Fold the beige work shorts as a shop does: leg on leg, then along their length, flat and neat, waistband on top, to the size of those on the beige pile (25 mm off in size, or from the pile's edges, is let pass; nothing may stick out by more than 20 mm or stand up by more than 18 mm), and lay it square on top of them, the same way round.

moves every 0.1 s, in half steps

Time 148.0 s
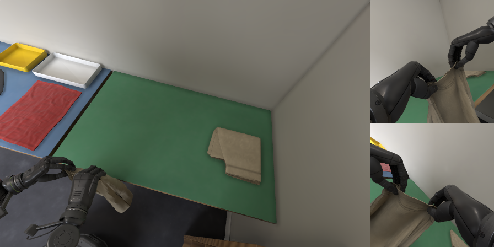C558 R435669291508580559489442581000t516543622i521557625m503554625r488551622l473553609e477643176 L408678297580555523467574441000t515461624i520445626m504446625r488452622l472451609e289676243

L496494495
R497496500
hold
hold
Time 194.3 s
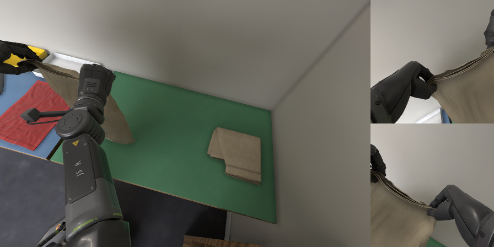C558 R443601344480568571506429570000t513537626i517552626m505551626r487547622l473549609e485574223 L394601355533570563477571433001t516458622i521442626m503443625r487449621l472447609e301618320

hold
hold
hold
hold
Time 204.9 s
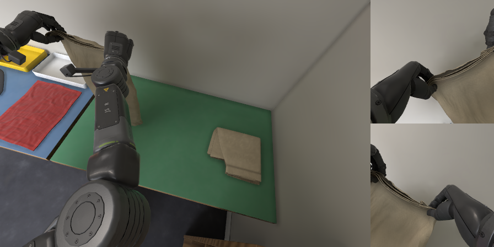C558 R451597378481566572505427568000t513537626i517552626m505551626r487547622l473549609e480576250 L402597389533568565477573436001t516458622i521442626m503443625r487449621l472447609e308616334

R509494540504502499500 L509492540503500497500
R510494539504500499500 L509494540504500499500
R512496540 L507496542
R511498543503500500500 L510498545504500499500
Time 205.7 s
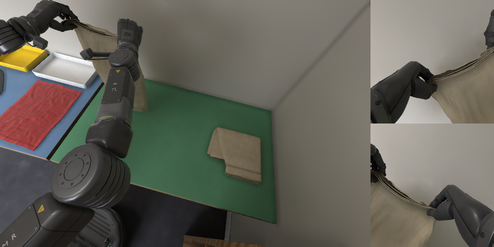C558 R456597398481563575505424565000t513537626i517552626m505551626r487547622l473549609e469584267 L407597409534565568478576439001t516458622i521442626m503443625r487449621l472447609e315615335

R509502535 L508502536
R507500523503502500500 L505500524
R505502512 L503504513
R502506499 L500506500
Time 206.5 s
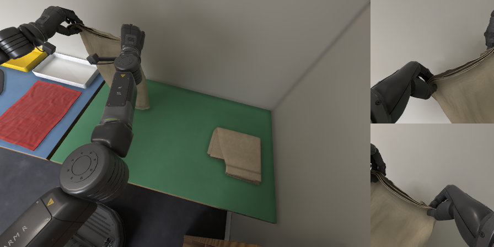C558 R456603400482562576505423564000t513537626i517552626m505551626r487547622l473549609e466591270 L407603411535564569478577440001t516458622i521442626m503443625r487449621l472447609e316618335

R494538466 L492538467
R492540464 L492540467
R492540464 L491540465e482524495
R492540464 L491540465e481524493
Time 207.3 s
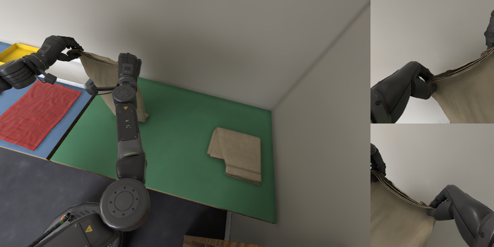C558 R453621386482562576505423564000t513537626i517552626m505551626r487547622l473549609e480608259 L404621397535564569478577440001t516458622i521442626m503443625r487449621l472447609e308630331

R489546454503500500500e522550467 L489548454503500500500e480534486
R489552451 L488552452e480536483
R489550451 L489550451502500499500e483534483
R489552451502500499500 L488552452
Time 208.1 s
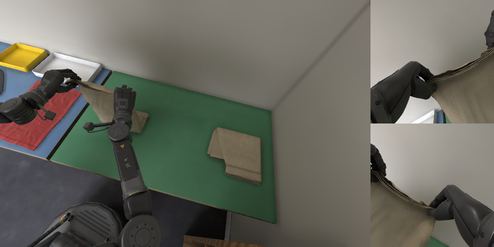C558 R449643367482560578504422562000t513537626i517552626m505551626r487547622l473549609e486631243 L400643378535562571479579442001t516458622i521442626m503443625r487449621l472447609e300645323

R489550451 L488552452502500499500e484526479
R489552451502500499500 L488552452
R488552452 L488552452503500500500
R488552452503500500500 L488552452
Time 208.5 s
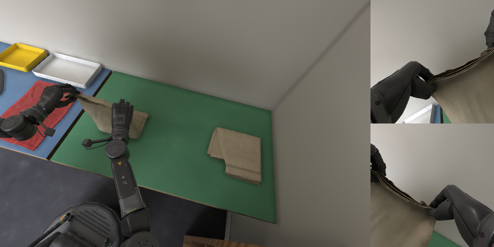C558 R446654357483560578504421561000t513537626i517552626m505551626r487547622l473549609e486641234 L398654369535560571479580443001t516458622i521442626m503443625r487449621l472447609e296651318

R489554451503500500500 L489554451503500500500
R489554451503500500500e481556451 L488554450e489528475
R489552451504500499500e478554450 L488552450503500500500e489526475
R488554450e471556446 L488554452504500499500e490526474
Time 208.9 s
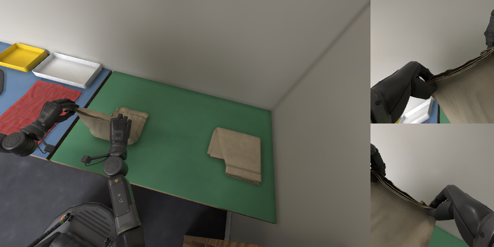C558 R444666347483558580504419559000t513537626i517552626m505551626r487547622l473549609e482653224 L395666359535559573479580445001t516458622i521442626m503443625r487449621l472447609e294657313

R486554451e462560445 L488554452e492528470
R486554451503500500500e451564442 L486554451502500499500e492526470
R488552452504500499500e439568439 L486552451502500499500e493526471
R488548452504498499500e418574437 L488552452504500499500e495524470
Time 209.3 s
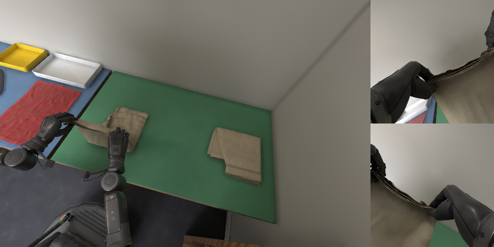C558 R442675339483556581504418558000t513537626i517552626m505551626r487547622l473549609e473666212 L393675350536558573480582446001t516458622i521442626m503443625r487449621l472447609e292662307

R486550454504498499500e377590435 L489552451e496524471
R488550452504500499500e341592440 L488550452503500500500e496522471
R489552451e340570451 L488548452503500500500e499522472
R492550451504502499500 L488548452504500499500e501522470
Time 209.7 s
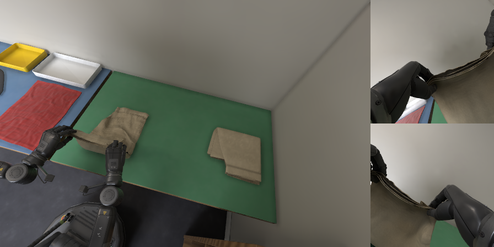C558 R439687328483555582503417556000t513537626i517552626m505551626r487547622l473549609e445682200 L391687339536555575480583448001t516458622i521442626m503443625r487449621l472447609e291667301

R492546454 L489548454504500499500e502520472
R492548454504502499500e434510467 L490548455
R493546456504500499500e463500466 L491546457504500499500
R493546456504500499500e467500468 L492546454504500499500
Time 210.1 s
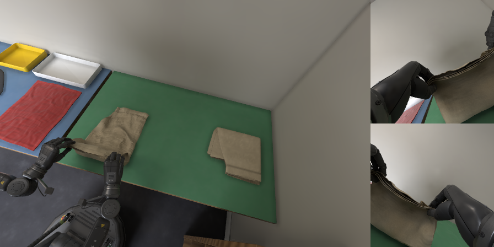C558 R437697319483552584502415553000t513537626i517552626m505551626r487547622l473549609e428685193 L389697330537552577481585451001t516458622i521442626m503443625r487449621l472447609e291671295

R491544457504500499500e466498471 L489546454504500499500
R489544457504500499500e473498473 L489546457504500499500
R489544457504500499500e483494472 L490544458504500499500
R491544457504500499500e492494473 L490544458504498499500
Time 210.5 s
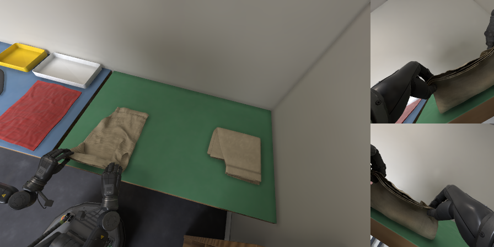C558 R435706309484549586502414550000t513537626i517552626m505551626r487547622l473549609e423685187 L386706321537550578482587454001t516458622i521442626m503443625r487449621l472447609e292675289

R491544457506500498500e490494477 L491542457504500499500
R491542457506500498500e493496480 L491542457504500499500
R492532467504500499500e497496484 L492532467503500500500
R497518484 L495518483
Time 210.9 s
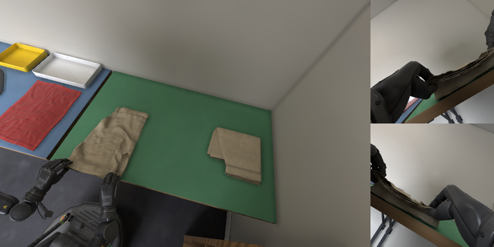C558 R434713302485546587501412547000t513537626i517552626m505551626r487547622l473549609e421684182 L385713313537547580482588456001t516458622i521442626m503443625r487449621l472447609e294678284

hold
L500500503500500500500
hold
hold
hold
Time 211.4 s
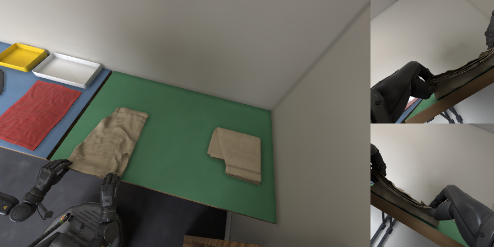C558 R433714302485546587501412547000t513537626i517552626m505551626r487547622l473549609e421684182 L385714313537547580482588457001t516458622i521442626m503443625r487449621l472447609e294678283

hold
L501500502
R503500503 L503500503
R504500505 L504500505
L501500504
hold
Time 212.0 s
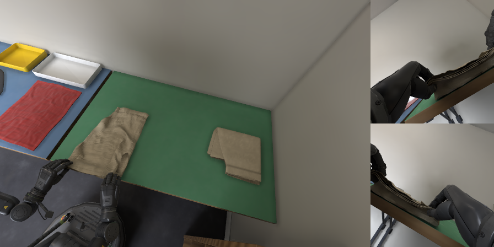C558 R434714302485546587501412547000t513537626i517552626m505551626r487547622l473549609e422684183 L385714313537547580482588456001t516458622i521442626m503443625r487449621l472447609e295678283

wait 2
R501498502 L501498502
R503482503e515496492 L501482504
R501466504e528492483 L502466506
R502456506 L501456507
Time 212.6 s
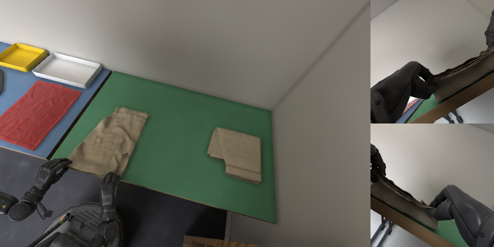C558 R434710302485546587501412547000t513537626i517552626m505551626r487547622l473549609e424683181 L385711314537547580482588456001t516458622i521442626m503443625r487449621l472447609e294677284

R501458504 L500456506
R502456506 L501454507
R502456506 L501454507
R502454506 L501454507
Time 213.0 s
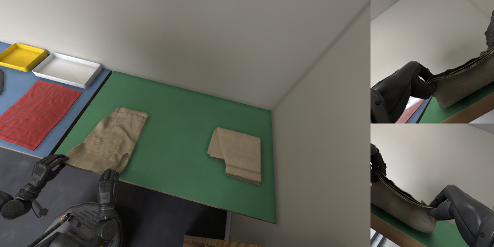C558 R434703303484547587501412547000t513537626i517552626m505551626r487547622l473549609e428682178 L385703314537547580482588456001t516458622i521442626m503443625r487449621l472447609e291676286

R501454504 L501456504
R502454506 L501454504
R502454506 L500454506e495492515
R502454506 L500454506e496492517
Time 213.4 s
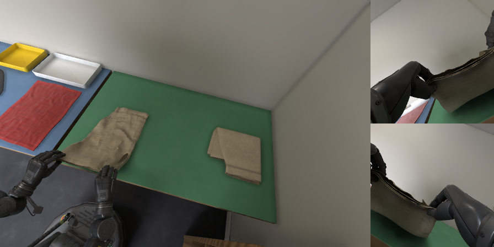C558 R434694304484547587501412547000t513537626i517552626m505551626r487547622l473549609e433680176 L385694315537547580482588456001t516458622i521442626m503443625r487449621l472447609e289674288

R501452504 L501454504e498492513
R501450504 L501452504
R503448503501500502500 L501448504
R503446503 L501444504503498500500
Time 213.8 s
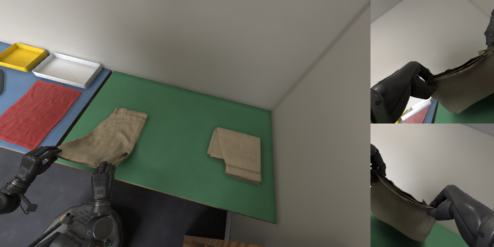C558 R434682305484546587501412547000t513537626i517552626m505551626r487547622l473549609e439678175 L385683316537547580482588456001t516458622i521442626m503443625r487449621l472447609e288672290

R503442503503500500500 L500442503
R501438504 L500440503503500500500
R501438504 L500436503e502490517
R500440503504500499500 L501438504503500497500e506492519
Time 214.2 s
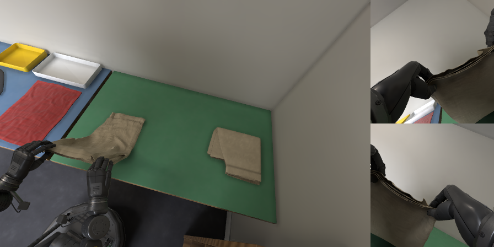C558 R434670305484545588501411546000t513537626i517552626m505551626r487547622l473549609e447675175 L386670316537546581482589458001t516458622i521442626m503443625r487449621l472447609e288671292

R503444503 L501444504503500497500
R503446503504500499500 L500448503504500499500
R501450504 L500452503
R500460503 L500460503503500500500
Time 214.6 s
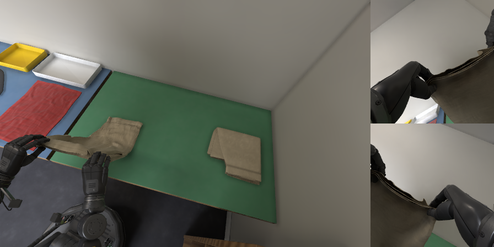C558 R435661305484543589500410544000t513537626i517552626m505551626r487547622l473549609e454673177 L386661317537544582483590459001t516458622i521442626m503443625r487449621l472447609e289671295

R500468503502500499500 L501468504
R501480504 L500478506502500499500
R501488504
R501498504498500501500 L500500506497500500500
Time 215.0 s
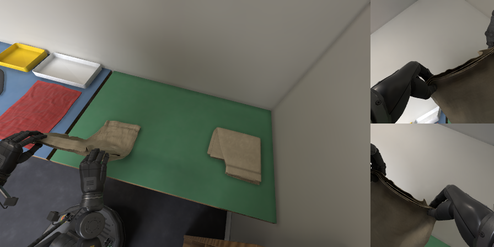C558 R435655306485543589500410543000t513537626i517552626m505551626r487547622l473549609e457672179 L386655317537543582483590460001t516458622i521442626m503443625r487449621l472447609e290670296

R501506504494500502500 L500506506493500501500
R501514507489500502500 L500512506489500502500
R501518507484500503500 L500518506484500503500e501498504
R502522509480500504500 L501522507481500506500
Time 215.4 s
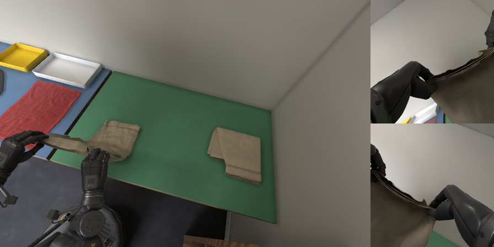C558 R435658307484549586502413549000t513537626i517552626m505551626r487547622l473549609e462669180 L386658318537550579482587454001t516458622i521442626m503443625r487449621l472447609e290670296

R502524509478500506500 L501524510478500506500
R502528509476500505500e557462522 L501528510476500505500
R499530508473500505500 L498530510473500505500
R501530510473500505500 L498530510473500505500
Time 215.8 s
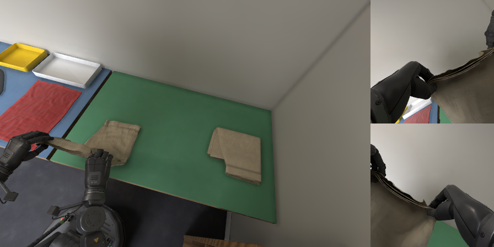C558 R435664308481562577505423563000t513537626i517552626m505551626r487547622l473549609e473662184 L386664320534563569478577440001t516458622i521442626m503443625r487449621l472447609e291670296

R501530510473500505500 L499530511473500505500
R502530511473500505500 L501530513474500507500
R502528511471500507500 L501528513473500508500
R502526511473500505500 L501526513474500507500e505494512
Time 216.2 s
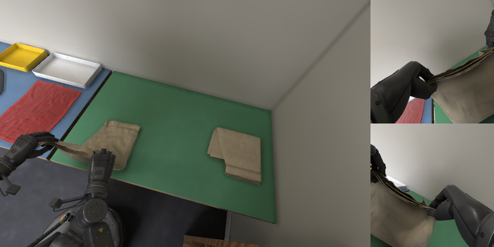C558 R435670310479573565508435575000t513537626i517552626m505551626r487547622l473549609e481656192 L386670321532575558476565428001t516458622i521442626m503443625r487449621l472447609e291670297

R502524511476500505500 L501522513476500505500e503492513
R502522514476500505500 L500520516476500505500e503492513
R502520517476500505500 L499520517474500507500e503492513
R502520520473500505500 L500522521474498507500e505492514
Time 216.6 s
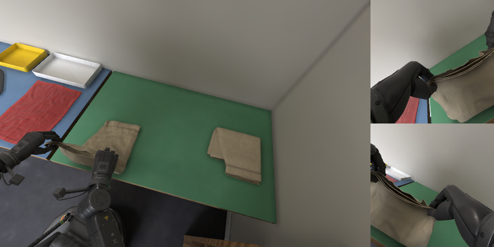C558 R436676312475583550511452587000t513537626i517552626m505551626r487547622l473549609e485651199 L387676324528587541473548417001t516458623i521442626m503443625r487449621l472447609e292668299

R503520521473498505500 L501520523474498507500
R504520523473500505500 L503520524473500505500
R504520523474500507500 L501520523473500505500
R503518524474500507500 L501520523474500507500
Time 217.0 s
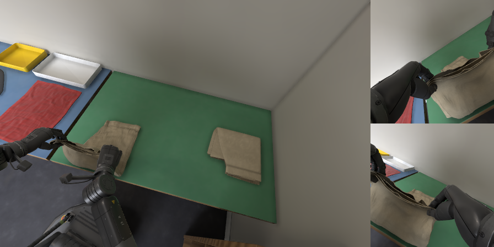C558 R436681316471590533512470594000t513537626i517552626m505551626r487547622l473549609e487648209 L387681328524594524472530409001t516459623i521442626m503443625r487449621l472447609e293667302

R503518524473500505500 L501518523474500507500
R503520524473500505500 L503520524476500505500
R503520521476500505500 L503520524476500505500
R503520521477500504500 L501520523477500504500
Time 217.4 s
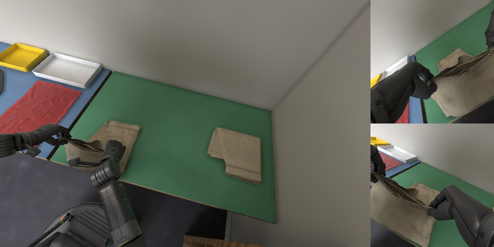C558 R437686320467593515513488598000t513537626i517552626m505551626r487547622l473549609e487646219 L388686332519598506471512405001t516459623i521442626m503443625r487449621l472447609e295665305

R502520520478500506500 L500520521477500504500e506488516
R502520520480500504500 L500522518480500504500
R503522519480500504500 L502520520480500504500
R503522519480500504500 L502522517480500504500
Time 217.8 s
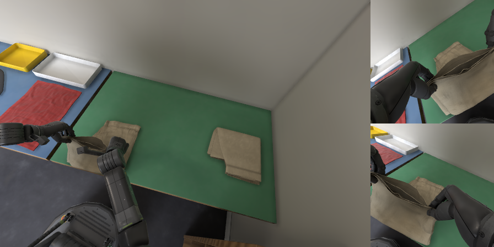C558 R437691324464593501513504599000t513537626i517552626m505551626r487547622l473549609e485646228 L388691335516598491470496405001t516459623i521442626m503443625r487449621l472447609e297664307

R502522517480500504500 L502522520480500504500
R502522517481500503500e489494539 L500522518483500505500
R503522516483500502500 L502522517483500505500
R503524516484500503500 L500522516483500505500
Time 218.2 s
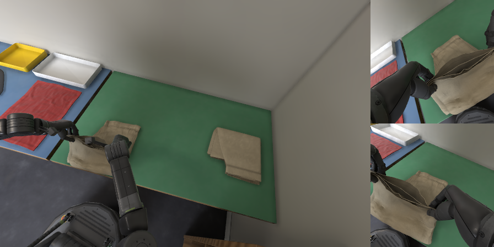C558 R437695327461592490513516598000t513537626i517552626m505551626r487547622l473549609e483645236 L389695339513597479471484406001t516459623i521442626m503443625r487449621l472447609e300663309

R502522517484500503500 L502522517484500503500
R503522516484500503500 L502522517484500503500
R503520516484500503500 L500522516486500502500
L498512510491500502500
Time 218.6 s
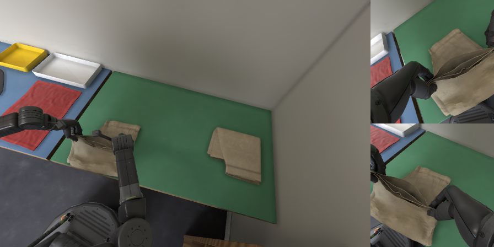C558 R438701331458588478512529595000t513537626i517552626m505551626r487547622l473549609e479646243 L389701342510594466471471409001t516459623i521442626m503443625r487449621l472447609e303663310

R498504501
L499498498
hold
hold
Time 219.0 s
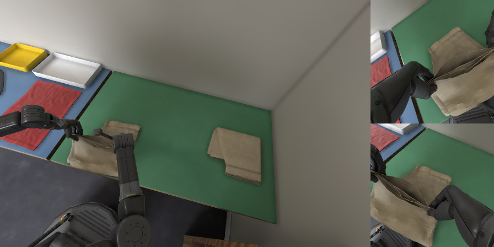C558 R438702331458588477512530595000t513537626i517552626m505551626r487547622l473549609e478646244 L389702343510593465471469409001t516459623i521442626m503443625r487449621l472447609e303663311

hold
R500500516 L499498511500498500500
R501500531500498500500 L498500525
R502500538 L499502533500496500500
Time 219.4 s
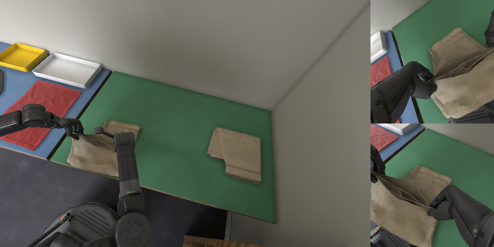C558 R438702333458588477512530595000t513537626i517552626m505551626r487547622l473549609e476646246 L389702344510593465472469409001t516459623i521442626m503443625r487449621l472447609e304662311

R502504536499498498500 L499504533
R501506534499498498500 L499504530502496499500
R501506531500496500500 L498506528
R502506530 L498508525
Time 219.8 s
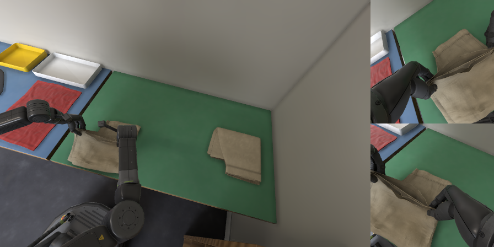C558 R439704342459588475509531594000t513537626i517552626m505551626r487547622l473549609e471645254 L389703352511593466474469408001t516459623i521442626m503443625r487449621l472447609e306661312

R502508527502498499500 L500508524500498500500
R501510526503498497500 L500510521
R500514524 L500514521502498499500
R500518521504498499500 L499518520504498499500
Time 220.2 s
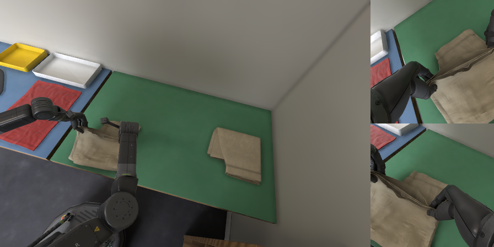C558 R439706347460588475508530595000t513537626i517552626m505551626r487547622l473549609e466645259 L390706357512593466475469408001t516459623i521442626m503443625r487449621l472447609e308661313

R502522520 L499520520504498499500
R500522518504500499500 L499522517506498500500
R500520518506500500500 L499520517506500500500
R502516514506500500500 L499516511504500499500
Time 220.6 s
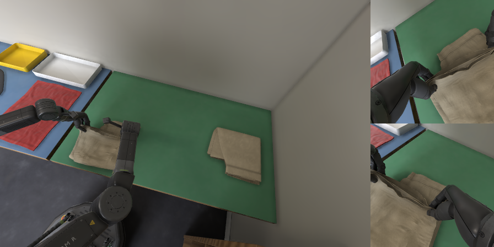C558 R439711352460589477507528596000t513537626i517552626m505551626r487547622l473549609e461646263 L390711361512594469476472407001t516459623i521442626m503443625r487449621l472447609e309662313

R501510510504500499500t505530488m500492496 L501510510506498498500
R501504507503500497500t504523491i503488496m500495497r500503500l499502500 L501504507t501487495i500510496m501505498r500499500l500498500
R502500506503500497500t503513496i504495498m500498498r500504500l499504500 L501498507504500499500t500499500i500504499m501500500r500494501l500494500
R502496506504500499500t502500498i503507501m500507499r500510500l500509500 L501496504t499506502i500499500m500498501r500492500l501493500
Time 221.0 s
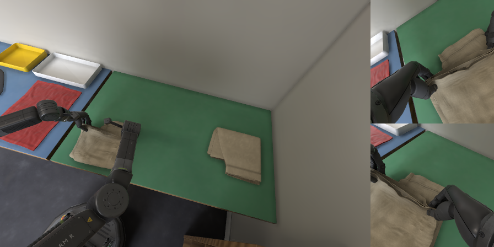C558 R439713354461590479507526596000t514537626i519552626m504551626r487548622l472550609e458646264 L390713363513595471476475406001t516459623i521442625m504443625r487448621l472446609e309662312

R501496504t501504498i501501499m500501499r500504500l500504500 L501496504503500500500t499507502i500498500m500497500r500493500l500493500
R501496504t501500498i500510500m500506499r500507500l500506500 L501496504t499510501i500495500m500495500r500494500l500493500
R500496503503500500500t501502499m500501500r500502500l500502500 L503496503t499504500i500498500m500498500r500498500l500497500
R500494503t500496499i500513496m500507500r500507500l500507500 L501496502502500499500t500505500i500496500m500495500r500495500l500495500
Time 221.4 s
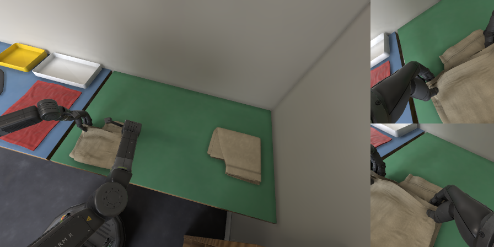C558 R440713356461590481508524597005t515537624i521556627m504556625r487556622l472557609e458646265 L390713364513595473476476406013t515468625i521439626m504439625r487439622l472437609e310662313

R501496502t500498500i500505499m500502501r500503500l500504500 L501496502t500501500i500499500m500498500r500498500l500498500
R501494502t500493500i500504500m500507500r500507500l500508500 L501494502503500500500t500505500i500495500m500495500r500494500l500495500
R500494500503500500500 L501494502503500500500t500502500i500498500m500498500r500498500l500498500
R500494500t500491501i500505501m500509500r500509500l500509500 L501494502t500506500i500494500m500494500r500494500l500494500
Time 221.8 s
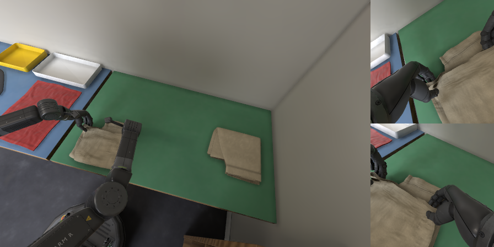C558 R440712356461590482507522597018t515531624i521565625m504563625r487563622l472566609e458646265 L390712365514596474476478406022t515472625i521435626m504435625r487434621l472432609e310662313

R500496500t500497500i500501500m500503500r500503500l500503500 L501496502503500500500t500501500i500498500m500498500r500499500l500498500
R500496500502500499500t500493500i500505500m500506500r500507500l500506500 L500494500504500499500t500506500i500494500m500494500r500494500l500494500
R500494500504500499500t500498500i500501500m500501500r500501500l500501500 L500494500t500502500i500499500m500499500r500499500l500499500
R500490500t500493500i500506500m500506500r500506500l500506500 L499492498t500506500i500495500m500495500r500495500l500495500e495494504
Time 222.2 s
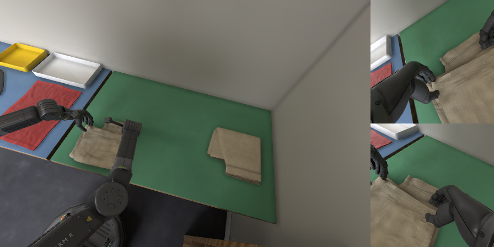C558 R440712357461591484508521598030t515525624i521569625m504569625r487570622l472572609e458646265 L391711366514596476476480405031t515476625i521430626m504430625r487429622l472427609e310662313

R499486498503500500500t500498500i500502500m500502500r500502500l500502500 L500488500503500500500t500502500i500499500m500499500r500499500l500499500
R502482499504500499500t500495500i500505500m500506500r500506500l500506500 L500482500504500499500t500505500i500495500m500495500r500495500l500495500
R500478497t500498500i500502500m500502500r500502500l501502500 L499478498t500501500i500499500m500499500r500498500l500498500
R500472497504500499500t500495500i500505500m500505500r500504500l501505500 L500472497504500499500t500504500i500495500m500496500r500495500l500495500
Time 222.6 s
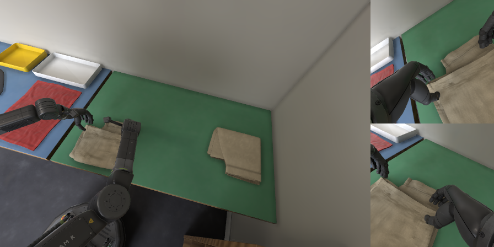C558 R440709357462591486508518598038t515521624i521573626m504574625r487574622l472576609e460646263 L391709366515596478476482405038t515480625i521427626m504426625r487426622l472424609e309661313

R499470498t500498500i500502500m500501500r500501500l500501500 L499470498t500502500i500499500m500499500r500499500l500499500
R502468499504500499500t500495500i500504500m500504500r500504500l500504500e517486495 L499468498504500499500t500505500i500496500m500495500r500496500l500496500
R499466498t500498500i500502500m500502500r500502500l500502500 L499468498504500499500t500502500i500499500m500498500r500499500l500499500
R500468497504500499500t500496500i500504500m500504500r500504500l500504500 L500468497504500499500t500504500i500496500m500496500r500496500l500496500
